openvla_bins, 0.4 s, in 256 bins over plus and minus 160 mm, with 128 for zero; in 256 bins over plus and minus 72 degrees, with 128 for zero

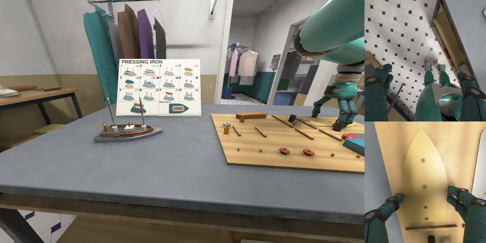R 600 -10 505, 0 92 39, -12 38 -92, 89, tips 0 -53 146, 12 53 146, -12 52 147. L -277 -60 -103, 0 92 39, 62 -31 72, 126, tips 0 75 145, 12 -74 147, -12 -74 147. Base. Head -52 23. Camera 212, 0 -92 -39

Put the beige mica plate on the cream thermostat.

128 128 128 128 128 128 148 128 130 128 128 117 127 128 118 128 128 128 128 128 128 128 255 128 128 128 128 128 128 128 128 128 128 128 128 128 128
